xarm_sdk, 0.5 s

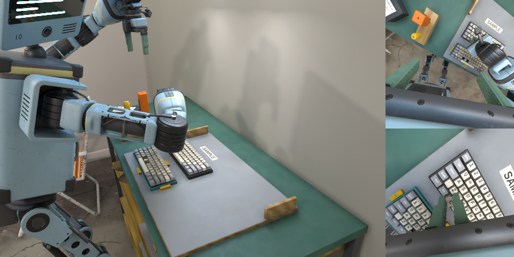R 458 -202 942, 11 13 -99, 79 -61 1, 14. L 426 -70 1316, 0 0 -100, 0 -100 0, 110. Base. Camera -185 -1127 1516, 58 70 -43, 75 -66 -5
right.set_servo_cartesian([458.1, -202.3, 942.4, 179.4, -9.5, 52.5])
right.set_gripper_position(106)
left.set_servo_cartesian([426.2, -70.0, 1315.9, 179.8, 0.0, 0.1])
left.set_gripper_position(850)
base.move(0.0, 0.0, 0.0)

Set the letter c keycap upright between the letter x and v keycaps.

right.set_servo_cartesian([335.5, -190.1, 933.4, 180.0, -9.2, 69.9])
right.set_gripper_position(68)
left.set_servo_cartesian([426.3, -70.0, 1315.9, 179.8, 0.0, 0.2])
base.move(-0.1, 0.0, 0.0)
